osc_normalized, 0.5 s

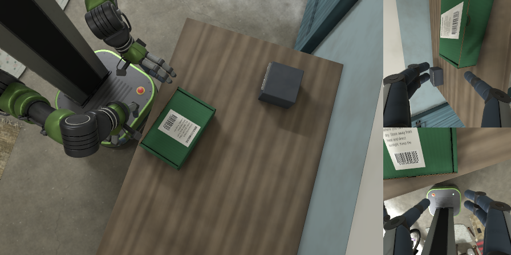R 435 -97 133, 1 4 -100, 4 -100 -4, 66, tips 0 -42 146, 12 41 147, -12 40 147. L 437 92 130, 88 3 -47, -47 -1 -88, 66, tips 0 42 145, 12 -41 147, -12 -41 147. Base. Camera 695 -127 929, -12 16 -98, 82 57 -1

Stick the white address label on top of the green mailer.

[-0.010, -0.013, 0.001, 0.000, 0.000, 0.000, -0.05, 0.000, -0.007, -0.001, 0.000, 0.000, 0.000, 0.000, 0.000, 0.000, -0.024, 0.411, 0.202, 0.000, 0.000, 0.000, -0.05, 0.000, 0.000, 0.000, 0.000, 0.012, 0.000, 0.000, 0.000, 0.000, 0.000, 0.000, 0.000]
